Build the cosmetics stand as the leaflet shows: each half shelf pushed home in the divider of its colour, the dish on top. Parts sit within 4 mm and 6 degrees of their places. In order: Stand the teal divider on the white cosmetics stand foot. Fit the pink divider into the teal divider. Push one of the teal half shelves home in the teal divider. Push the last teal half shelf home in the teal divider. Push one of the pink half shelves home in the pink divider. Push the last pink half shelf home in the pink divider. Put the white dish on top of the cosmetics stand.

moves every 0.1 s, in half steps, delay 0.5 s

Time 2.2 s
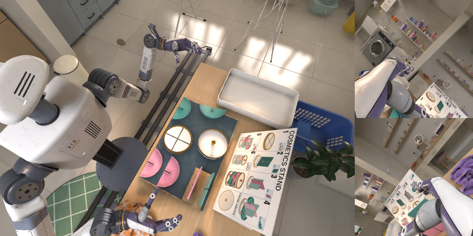C566 R488666241573496568568508427096t515488623i521606624m504606625r487607622l472604602e371706193 L511654399547504412413517455096t515512623i521394624m504394625r487393622l472396602e439726392

hold
R500498500 L500498500
R500490500e500490500 L500490500e500490500
R500480500e500480500 L500480500e500480500
R500468500e499468502 L500468500e498468499
R500460500e500460500 L500460500e500460500
R500450500e503452499 L500450500e501452503
R500442500e506448496 L500442500e505448507
R500446500e504450497 L500444500e504448506
R500448500e504450497 L500448500e503450504
R500452500e500452500 L500452500e500452500
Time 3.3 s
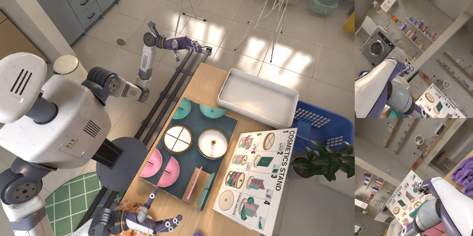C566 R488662241573496568568508427096t515488623i521606624m504606625r487607622l472604602e372701193 L511650399547504412413517455096t515512623i521394624m504394625r487393622l472396602e439720393

R500454500e499452502 L500454500e498454499
R500454500e499454502 L500454500e498454499
R500452500e500452500 L500452500e500452500
R500452500e500452500 L500454500e501452498
R500452500e500452500 L500454500e500452500
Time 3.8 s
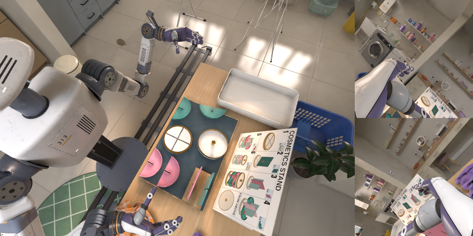C566 R488649241573496568568508427096t515488623i521606624m504606625r487607622l472604602e373689193 L511637399546504412413517455096t515512623i521394624m504394625r487393622l472396602e440708394

R500454500e500452500 L500454500e498454499
R500452500e500452500 L500450500e499452502
R500454500e499454502 L500454500e501452498
R500452500e500452500 L500452500e501452498
R500452500e500452500 L500454500e501452498
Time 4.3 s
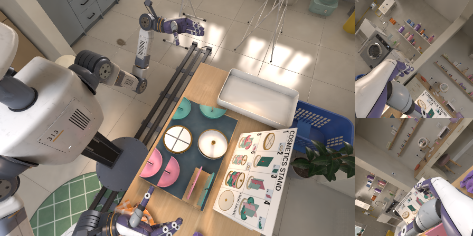C566 R488638241573496568568508427096t515488623i521606624m504606625r487607622l472604602e372678193 L511626399546504412413517455096t515512623i521394624m504394625r487393622l472396602e440697393

R500452500e500452500 L500452500e500452500
R500454500e499452502 L500452500e498452499
R500452500e499452502 L500452500e498452499
R500450500e500450500 L500450500e500450500
R500450500e501450498 L500450500e500450500
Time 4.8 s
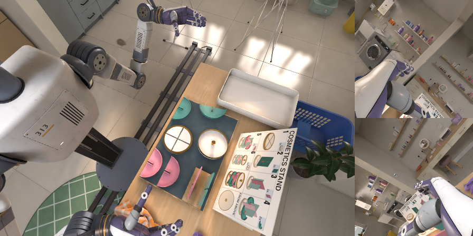C566 R488627241573496568568508427096t515488623i521606624m504606625r487607622l472604602e372667193 L511615399547504412413517455096t515512623i521394624m504394625r487393622l472396602e440686394

R500450500e500450500 L500450500e500450500
R500454500e497452501 L500454500e499452497
R500458500e496454503 L500460500e496454494
R500470500e494462504 L499470502e496462491
R500480500e495474502 L500478500e496474494
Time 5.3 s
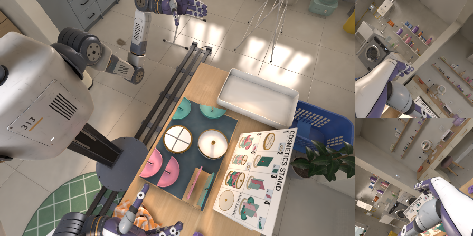C566 R488615241573496568568508427096t515488623i521606624m504606625r487607622l472604602e372655193 L511603399547504412413517455096t515512623i521394624m504394625r487393622l472396602e440674394

R500492500
R500496500
hold
hold
hold
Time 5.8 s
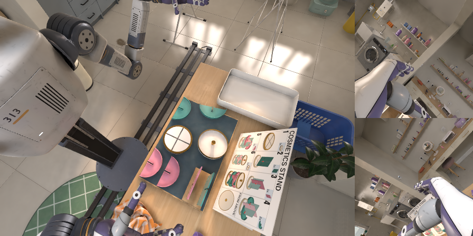C566 R488606241573496568568508427096t515488623i521606624m504606625r487607622l472604602e371645193 L511594399547504412413518455096t515512623i521394624m504394625r487393622l472396602e439665392

hold
Lr500502500
Li501500500m501500500r500520501l501508504
Li502500500r501551487l503537506
Li502500500m502500500r502562457l507561486
Lr502541448l506553460
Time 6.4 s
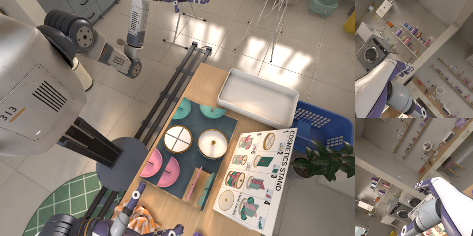C566 R488605241573496568568508427096t515488623i521606624m504606625r487607622l472604602e371645193 L511593399547504412413517455096t515512623i521394624m504394625r487393622l472396602e439664392

Lr502514463l504526456
Lr501501487
Ll500499489
Lr500500498l500499496
Rr500499500 Ll500499497
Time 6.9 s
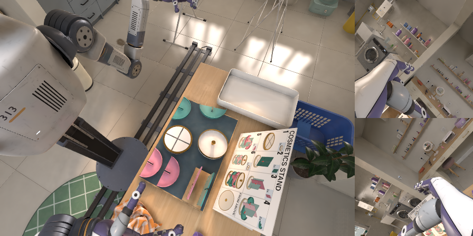C566 R488605241573496568568508427096t515488623i521606624m504606625r487607622l472604602e371645193 L511593399547504412413517455096t515512623i523395624m506394625r489459583l478458589e439664392

Ri501500500m501500500r500480501l501492504 Lr500500498
Ri502500500m502500500r501448487l503463506 Lr500500498
Ri502500500r502438457l507439486
Rr502459447l506447460
Rl504474456
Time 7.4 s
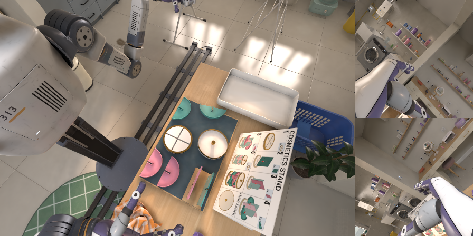C566 R488605241573496568568508427096t515488623i521606624m504606625r487606622l472604602e371645193 L511593399547504412413517455096t515512623i523394624m506394625r490460568l478461560e439664392

Rr501499488l500497474
Rr501500498l500500492
R500502500t500505501i500493501m500494500r500500497l501501495 L500502500502500501500t500495501i500507501m500506500
R506514501491504504500t500512501i500485501m500488500 L505512494506500505500t500488501i500515501m500512500
R512530504482508509500t500513501i501486501m500488500 L513526484514500512500t500487501i501514501m500512500
